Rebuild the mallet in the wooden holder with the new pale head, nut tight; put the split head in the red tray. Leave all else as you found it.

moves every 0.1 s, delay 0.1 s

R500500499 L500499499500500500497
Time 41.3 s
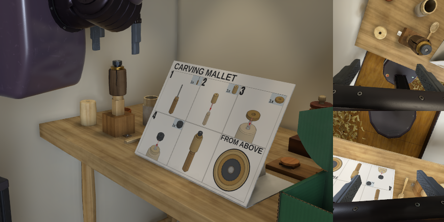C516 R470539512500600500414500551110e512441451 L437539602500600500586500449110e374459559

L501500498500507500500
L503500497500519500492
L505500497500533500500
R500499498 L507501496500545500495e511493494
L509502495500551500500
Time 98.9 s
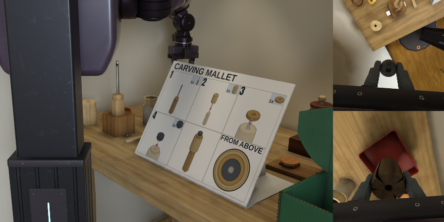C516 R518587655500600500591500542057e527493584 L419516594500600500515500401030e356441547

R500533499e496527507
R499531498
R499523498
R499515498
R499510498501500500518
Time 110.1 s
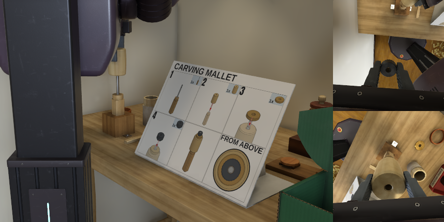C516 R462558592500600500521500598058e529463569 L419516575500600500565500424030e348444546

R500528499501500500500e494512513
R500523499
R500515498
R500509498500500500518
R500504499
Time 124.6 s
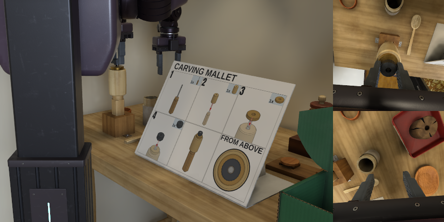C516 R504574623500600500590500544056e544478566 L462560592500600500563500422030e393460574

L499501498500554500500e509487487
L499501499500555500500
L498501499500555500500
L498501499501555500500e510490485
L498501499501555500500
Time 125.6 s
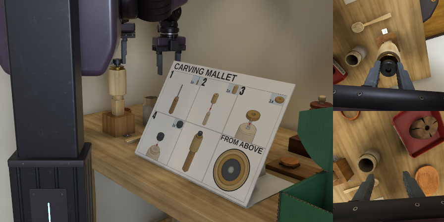C516 R504574623500600500590500544056e544478566 L462560592499600500402499480030e399450564

L499501498500555500500e502501500
L499501498500555500500e501502502
L499501499500555499500e500502502
L499501499500554499500e500503504
L499501499500554500500e501503503
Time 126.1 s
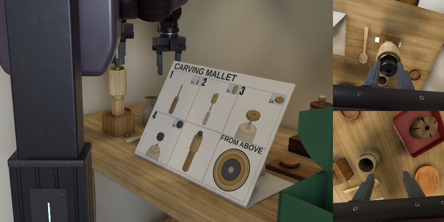C516 R504574623500600500590500544056e544478566 L462560592500600500433500574030e399450563

L499501499500555500500e502502502
L499501498500555500500e501502502
L499501498500555500500e501502502
L499501499500555500500e502502501
L499501499500555500500e502501500
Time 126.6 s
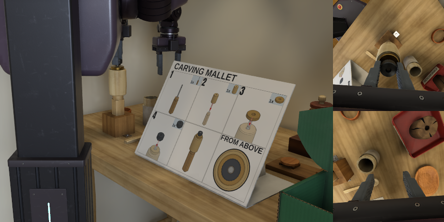C516 R504574623500600500590500544056e544478566 L462560592500600500538500592030e399450563

L499501498500554500500e502502501
L499501498500554500500e502502502
L499501499500551500510e501503503
L499501499500532500508
L499501498500512500500
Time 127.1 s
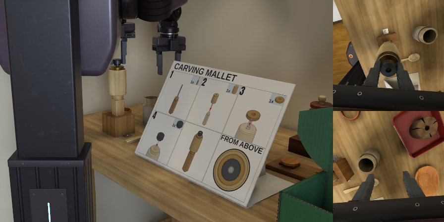C516 R504574623500600500590500544056e544478566 L462560592500600500596500528030e399450563

hold
hold
hold
hold
hold
hold
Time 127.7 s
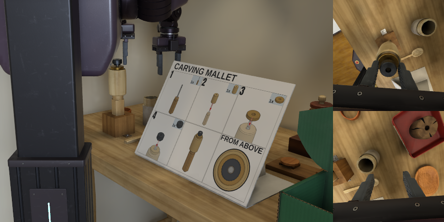C516 R504574623500600500590500544056e544478566 L462560592500600500598500517038e399450563

L499499499500477500500
L499499499500455500500
L499500500500447500500
L499500500500446500500
L499499499500447500500
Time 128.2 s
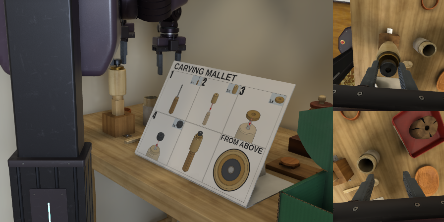C516 R504574624500600500590500544056e544478566 L462560592500600500568500573038e396454568

L499499498500447500500
L499499498501447500500
L499500498501447500500
L499500499500446500500
L498499499500446500500
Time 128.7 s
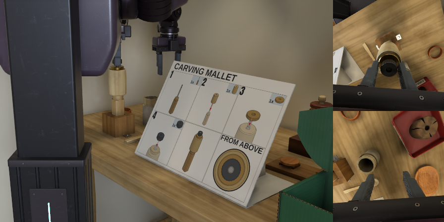C516 R504574623500600500590500544056e544478566 L462560592500600500474500597038e393461575

L499499499500447500500
L499499499500447500500
L499500499500447500500e499512507
L499500498500447500500e501503502
L499499498501447500500e502500500
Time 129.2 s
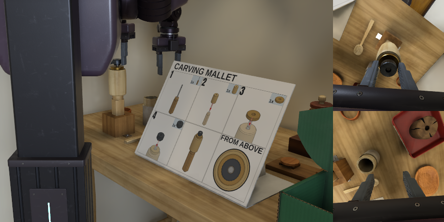C516 R504574624500600500590500544056e544478566 L462560592500600500404500529038e391469581

R499499498 L499499498501446500500e502499499
L499499499500446500500e503499499
L499499499500447500500e502501500
L499499499500447500500e502501500
L499500499500447500500e501502501
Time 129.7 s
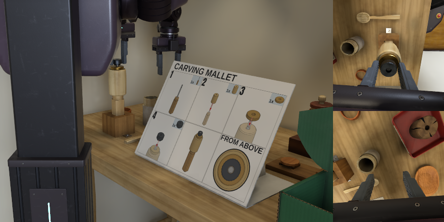C516 R504574623500600500590500544056e544478566 L462560592500600500425500434038e391469580

L499499499500447500500e502500500
L499499498500446500500e501502501
L499499498500446500500e501500500
L499500499500447500500e501501500
L499500499500447500500e501500500
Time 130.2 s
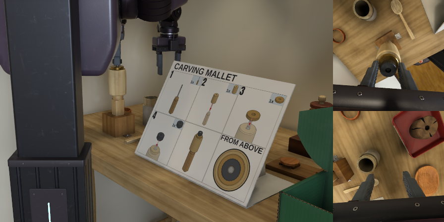C516 R504574623500600500590500544056e544478566 L462560592500600500517500401038e391469581

L499499499500450500500
L499499499500469500500
L498500499500489500500
hold
L499499498500500499482
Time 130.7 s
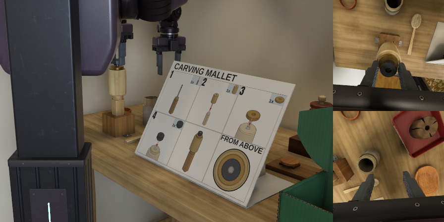C516 R504574623500600500590500544056e544478566 L462560592499600500569500427038e391471582

hold
hold
hold
hold
hold
hold
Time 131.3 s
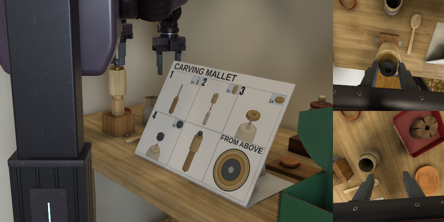C516 R504574623500600500590500544056e544478566 L462560592500600500569499427038e390471582

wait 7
L499499498
hold
hold
L499499498500523500500e504492495
L499499498500546500500
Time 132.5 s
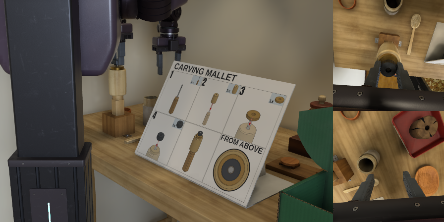C516 R504574623500600500590500544056e544478566 L462560592500600500565500424030e390471582

L498499498500553500500
L499499499500553500500e506486490
L499499499500553500500
L499499498500553500500
L498499498501553500500e507486488
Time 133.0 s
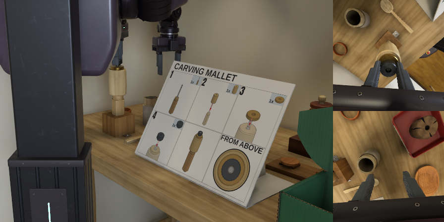C516 R504574623500600500590500544056e544478566 L462560592500600500471499404030e392463577

L498499499500554500500
L499499499500554500500
L499499499500553500500e508488487
L499499499500553500500
L499499498500553499500
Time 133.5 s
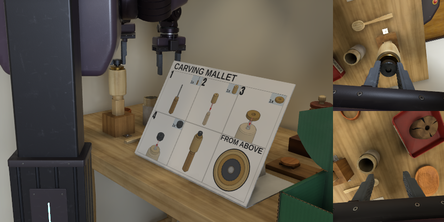C516 R504574623500600500590500544056e544478566 L462560592499600500403499474030e396455570

L499499498500553499500e509489486
L499499499500554500500
L499499499500554500500e505496494
L499499498500553499500e500502502
L499499499500553499500e498503504
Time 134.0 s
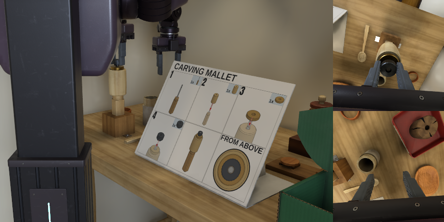C516 R504574623500600500590500544056e544478566 L462560592499600500427499569030e399450563

L499499499500553500500e500503504
L499499498499554500500e501502502
L499499498499554500500e501501500
L499499498500553500500e501502502
L499499498499553500500e501502503
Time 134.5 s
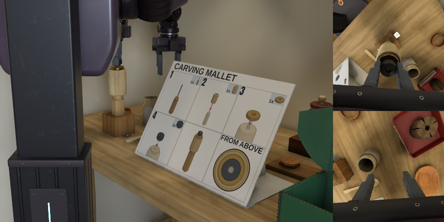C516 R504574623500600500590500544056e544478566 L462560592500600501520499598030e399450563

L499499498499553500500e502501501
L499499498499554500500e502501500
L499499498500554500500e501502501
L499499498500550500510e502502501
L499499498499531500508
